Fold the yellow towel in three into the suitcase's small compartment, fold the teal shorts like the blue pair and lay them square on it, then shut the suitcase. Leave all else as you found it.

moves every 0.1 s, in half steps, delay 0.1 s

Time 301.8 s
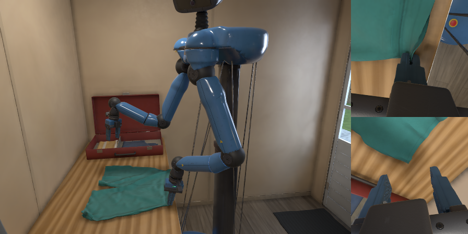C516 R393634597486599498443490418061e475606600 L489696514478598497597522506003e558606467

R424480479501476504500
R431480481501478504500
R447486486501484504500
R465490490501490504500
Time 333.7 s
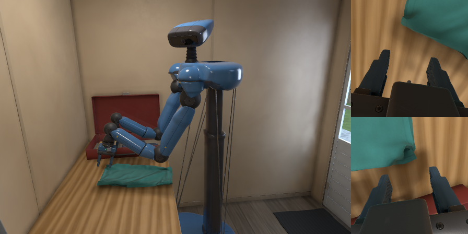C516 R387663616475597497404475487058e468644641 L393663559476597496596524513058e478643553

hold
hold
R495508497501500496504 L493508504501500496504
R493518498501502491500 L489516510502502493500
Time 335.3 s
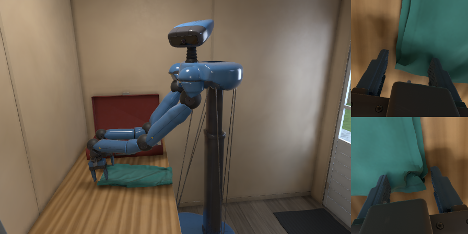C516 R380693614511599502401511494062e450632637 L382693569511599501599489506062e454625557

R502512499 L501512502
hold
hold
L502500499
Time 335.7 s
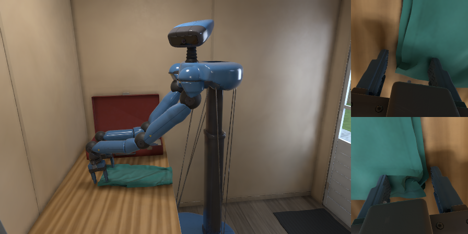C516 R380695614512599501401512494062e450631637 L382695569512599502599488506062e453623557

hold
hold
R500504500 L500504500
R501508502 L503508501500502500500
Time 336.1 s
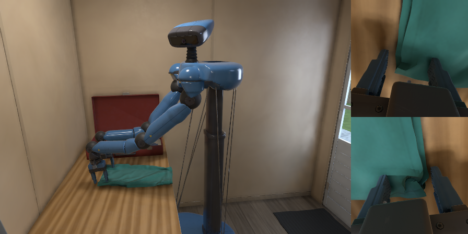C516 R380695614512599501401512494062e450631637 L382695569512599502599488506062e453623557

R501508502 L503510501
R500508500 L504510501
R500506500 L503504501499500503500
hold
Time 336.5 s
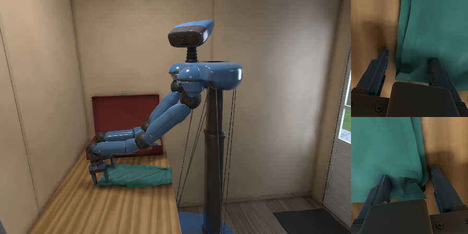C516 R380697614512599501401512494062e449631637 L383697569511599501599488505062e454624557

L500502500500500500500
hold
hold
hold
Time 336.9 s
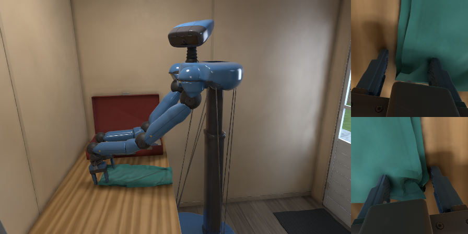C516 R380697614512599501401512494062e449631637 L383697569512599501599488505062e453624557

L500502500
R502502499 L502506499
L500508500
R500502500 L500508500
R500502500 L500506500
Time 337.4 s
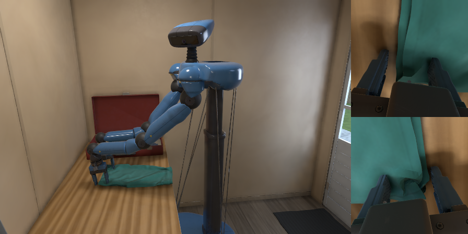C516 R381697614512599502401512494062e450631637 L383698569511599501599489505061e453623557

R500504500 L500508500
hold
R498502501
hold
hold
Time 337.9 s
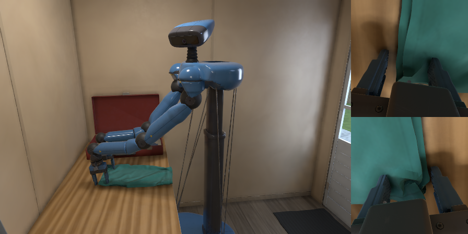C516 R381698615512599501401512494062e450631637 L383698569511599501599489506061e454624557

R497502499500502500460 L500506500502500499460
R497502499500502500460 L500506500502500499460
R498500501500500500460 L500506500499500498460
R498500501500500500490
R498502501500500500490 L503506501501500497460
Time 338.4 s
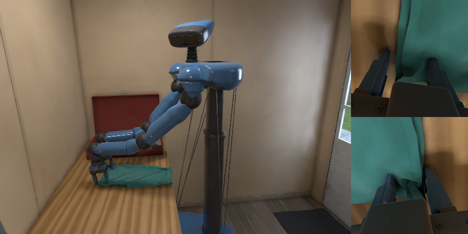C516 R381698614512599501401512495031e449631637 L383698569511599501599489506043e453623558

R500504500500500500490 L503504501502500499490
R502504499500500500490 L502506499500500500490
R500504500500500500490 L500508500500500500490
R500504500499500498492 L500508500500500500490
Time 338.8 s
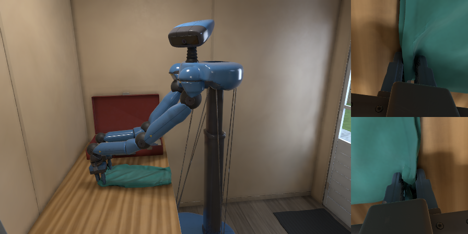C516 R381698614512599501401512495014e449631637 L383698569512599501599488505024e453623557

R501504502499500498493 L500508500498500501491
R501506502500500500493 L502510499498500501494
R500506500500500500493 L502508499500500500494
R502506499500500500495 L502510499500500500495
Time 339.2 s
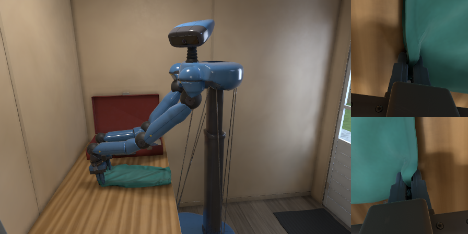C516 R380698614512599501401512495010e449631637 L383698569511599501599489505011e453623557

R501506502500500500495 L502510499500500500495
R501506502499500498495 L502508499500500500495
L502510499
hold
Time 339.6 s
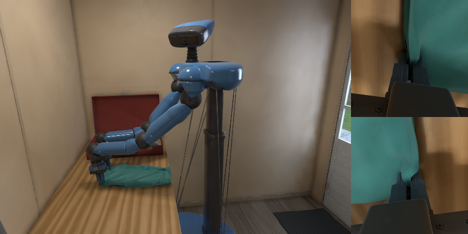C516 R381698614512599501401512495008e449631637 L383698569511599502599489505010e453623557

hold
hold
R501506502 L502508499
hold
hold
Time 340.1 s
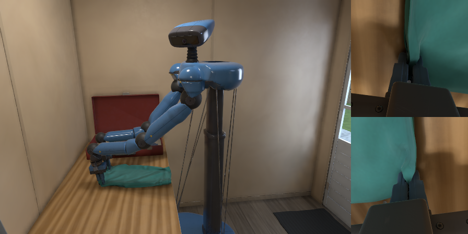C516 R381697614512599501401512495006e449631637 L383698569511599502599489505009e453624557

hold
R504498501501498502500 L506500500498500501500
R509490503502498506500 L513490500497500503500
R518478503501500508500 L520478502497500505500
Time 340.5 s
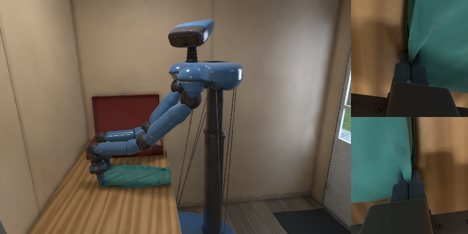C516 R382696615510599501401510494006e452633638 L384697569510600501599490505006e456627557

R524466503499500509500 L524466503498500507500
R528462503499498511500 L528460501499500511500
R530462503499500511500 L530462503497500511500
R532464500499500511500 L530464503497500511500
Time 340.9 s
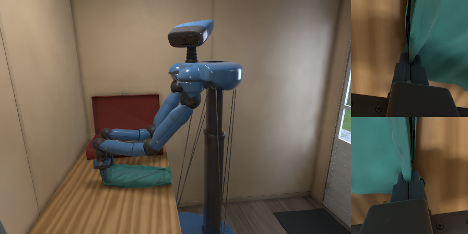C516 R387688615502600500400502494006e461640640 L389689570502600500600498506006e467635557

R530466501499500511500 L528464501499500511500
R530468503499500511500 L530466503499500511500
R530470503499500511500 L532468502499500511500
R523476501499500509500 L528476501499500509500
